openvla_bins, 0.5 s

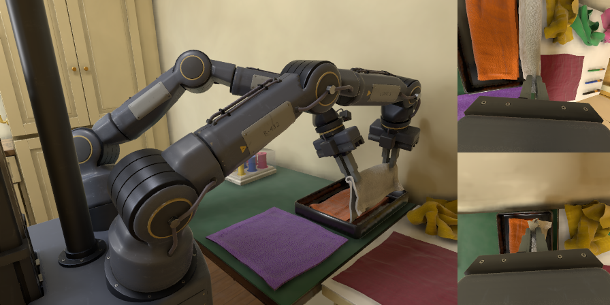R 465 26 817, 22 79 58, 66 32 -68, 9. L 315 62 716, 43 90 3, 48 -20 -86, 8. Base. Camera 412, -7 -96 -27

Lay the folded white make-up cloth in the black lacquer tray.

119 146 145 128 128 128 14 120 146 144 128 127 129 15 128 128 128
